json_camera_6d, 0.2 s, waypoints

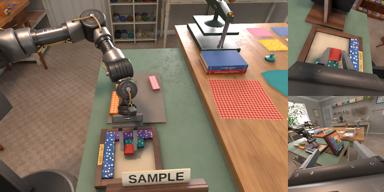R -304 357 188, 86 -30 42, 51 50 -70, 110. L -56 187 687, 5 100 -4, -100 4 -5, 36. Base. Camera 681, 0 -73 -69
{"right": {"position": [-0.304, 0.357, 0.188], "rotation": [-0.003, -0.815, -0.579, 0.515, 0.495, -0.699], "gripper": 0.110}, "left": {"position": [-0.056, 0.187, 0.687], "rotation": [0.048, -0.038, -0.998, -0.998, 0.044, -0.050], "gripper": 0.036}, "base": [0.000, 0.000, 0.000]}

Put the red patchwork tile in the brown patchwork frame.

{"right": {"position": [-0.304, 0.357, 0.188], "rotation": [-0.003, -0.815, -0.579, 0.515, 0.495, -0.700], "gripper": 0.110}, "left": {"position": [-0.056, 0.189, 0.689], "rotation": [0.048, -0.037, -0.998, -0.998, 0.044, -0.049], "gripper": 0.027}, "base": [0.000, 0.000, 0.000]}
